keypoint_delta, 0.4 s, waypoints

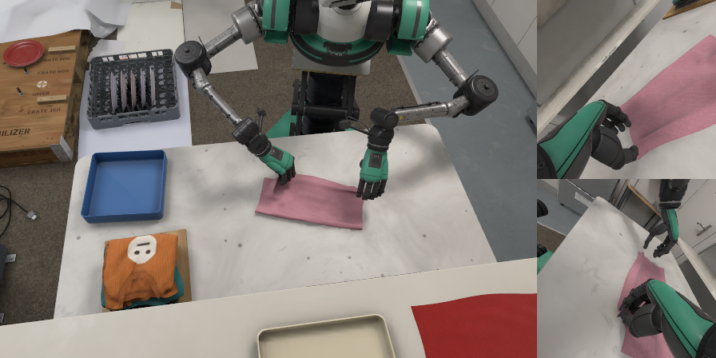R 58 1079 700, 1 100 -1, 97 -1 -25, 0, tips 14 47 120, 21 58 124, 4 57 124, -12 54 122, -28 56 110. L 298 1044 630, 0 100 -3, 19 3 98, 35, tips 15 -22 124, 21 -72 126, 4 -71 126, -13 -72 122, -28 -73 109. Base. Camera 1093, 1 85 53, 100 -2 0

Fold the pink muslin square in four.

R500504500499499501499500501t504520489i499485494m501493497r500500500l500500500 L498515505494502480498496489t500500500i500500500m500500500r500500500l500500500
